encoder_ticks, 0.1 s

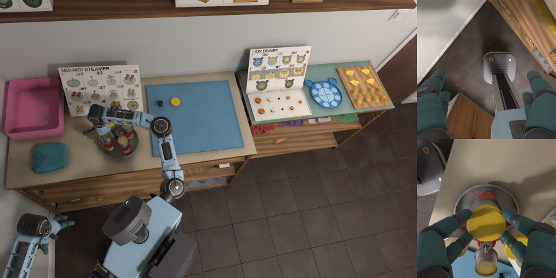R joints 110 47 -111 78 104 -87 45, 551 -299 177, 0 0 -100, 96 -29 0, 41, tips 19 -28 130, 19 29 131, -19 28 131, -19 -28 130. L joints 144 53 -104 119 -48 101 -24, 328 179 348, 0 0 -100, 0 -100 0, 112, tips 19 66 131, 19 -66 131, -19 -66 131, -19 66 131. Torso joints 657. Base. Camera -115 73 1607, 14 -43 -89, -82 -55 14
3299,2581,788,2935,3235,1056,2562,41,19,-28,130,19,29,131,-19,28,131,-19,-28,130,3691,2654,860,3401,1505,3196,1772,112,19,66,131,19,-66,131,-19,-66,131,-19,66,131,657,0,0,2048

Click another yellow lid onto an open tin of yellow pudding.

3296,2584,789,2939,3233,1058,2558,26,18,-15,127,19,8,125,-19,8,125,-19,-9,125,3691,2654,860,3401,1505,3196,1772,112,19,66,131,19,-66,131,-19,-66,131,-19,66,131,657,0,0,2048
